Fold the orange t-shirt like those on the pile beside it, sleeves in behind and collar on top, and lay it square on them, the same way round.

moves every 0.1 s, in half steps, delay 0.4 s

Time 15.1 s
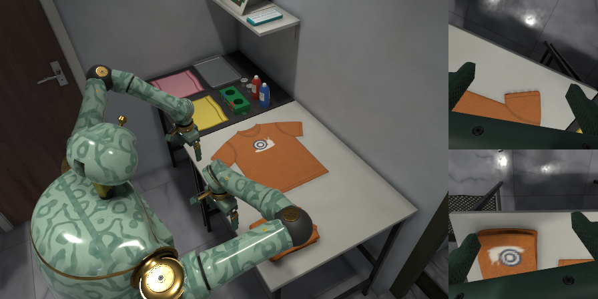C544 R480745418500600500438500578110e526678363 L447745499501600501437500578110e384654499

hold
R500504500 L499504498
R500516500e502504504 L500516500e514494493
R500532500e504512507 L500532500e523500488
R500544500e505524511 L500546500e522514491
R500554500e506534513 L500554500e522526496
R500550500e507536510 L500550500e518530500
R499542498e507534510 L499542498e513530500
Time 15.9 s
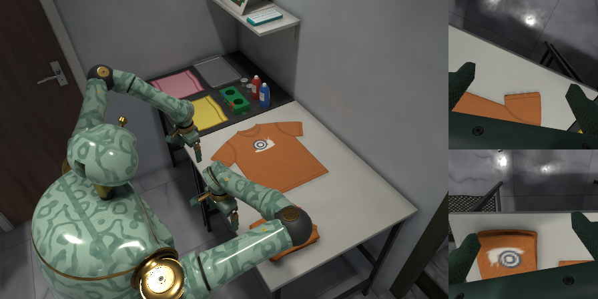C544 R480748418500600500437500578110e526678364 L447748499501600501437500578110e385654499

R499540498e509534509 L500540500500500500500e512530501
R499542498498500501500e509536509 L498540501e510532502
R500538500e509534509 L500536500e508530503
R498532501e509530509 L499534498e507526501
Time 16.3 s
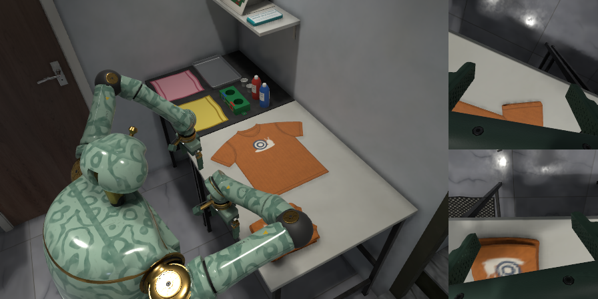C544 R480759418500600500438500578110e528685366 L447759499500600500437500578110e390658498

R497534499e507528510 L499534498e509526500
R499530498e509524509 L499530498e506524499
R499518498502500499500e507516505 L497516499e500516496
Re504502503 Le500502496
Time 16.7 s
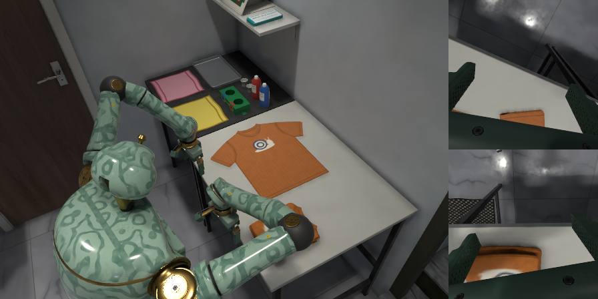C544 R480768418500600499438501578110e529693368 L447768499500600500437500578110e392665498

hold
hold
hold
hold
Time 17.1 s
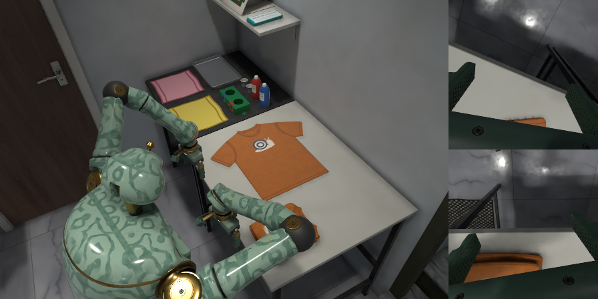C544 R480773418500600500437500578110e531698370 L447773499500600500437500578110e393670498

B501501500
B502504499
L500500500 B505508497
B508513495
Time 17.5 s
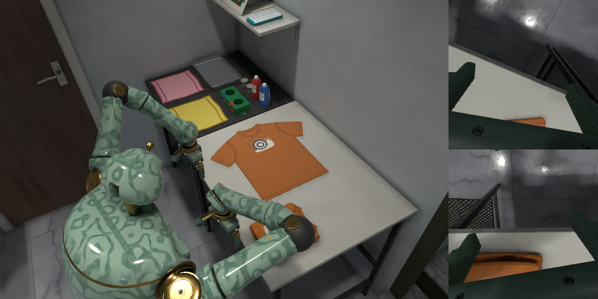C544 R480773418500600500438500578110e531697370 L447773499500600500437500578110e393669498

B511518493
B513522492
B516526491
B518530489
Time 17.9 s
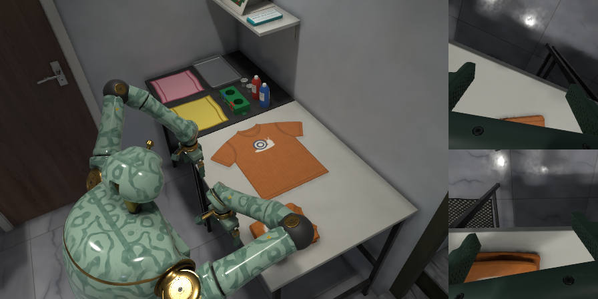C544 R480773420500600500438500578110e531697372 L447772501500600501438500578110e393669500

B520534488
B522537487
B524539486
B525541485
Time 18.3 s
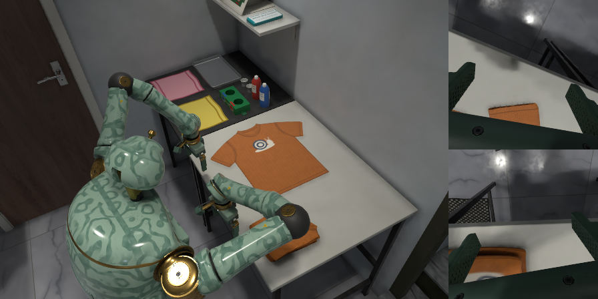C544 R479773430500600500440500580110e529697380 L449772512500600501440500580110e395669511

B526543485
B526543485
B527544484
B527544484
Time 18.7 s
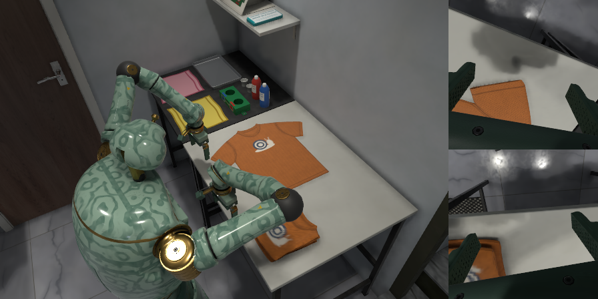C544 R479773446500600500443500582110e527697393 L452773529500600501443500582110e398669529

B526543484
B525541485
B524540486
B523538487
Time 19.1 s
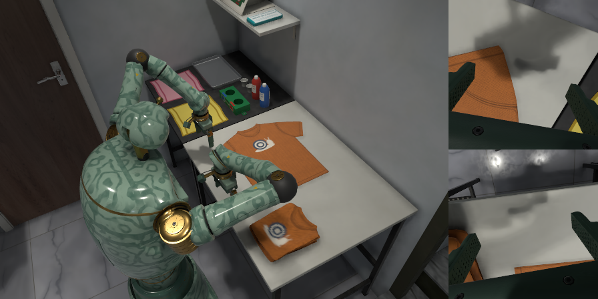C544 R480773465500600500447500585110e526697409 L457773548500600500447500585110e403669551

B522536487
B520532488
B517528490
B514524492
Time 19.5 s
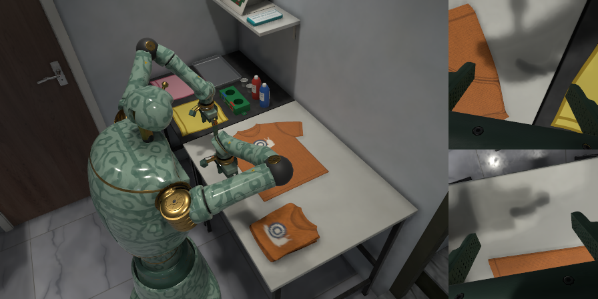C544 R482773482500600500451500587110e525697424 L462773566500600500451500587110e409669572

B512521493
B510516494
B507511496
B504507498
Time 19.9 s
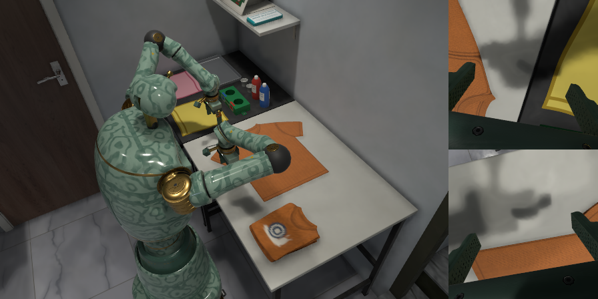C544 R484773495500600500454500589110e525697437 L467773580500600500454500589110e414669588

hold
hold
hold
hold
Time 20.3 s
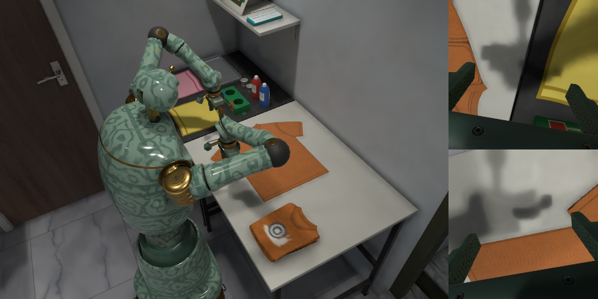C544 R485773501500600500455500589110e525697443 L469773586500600500455500589110e417669596

hold
R507500496500508500500 L503500496500508500500
R516502492500516500495 L507502492500516500495e501516511
R521504489500520500500 L509504491500520500500e497526517
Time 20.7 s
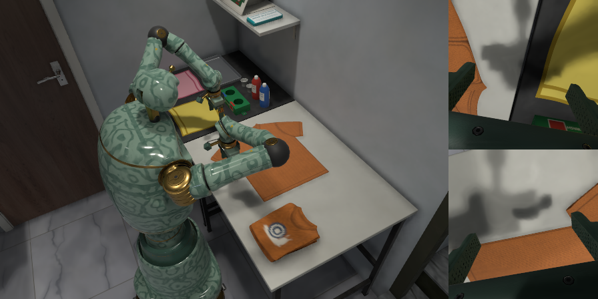C544 R485773501500600500455500589110e525697444 L469773587500600500455500589110e417669597

R522504491500522500495 L511504490500522500496e496530520
R526504489500526500500 L510504488500526500500e498530519
R529504486500528500496 L512504488500528500496e500530518
R530504485500528500500 L513506487500530500500e500532518
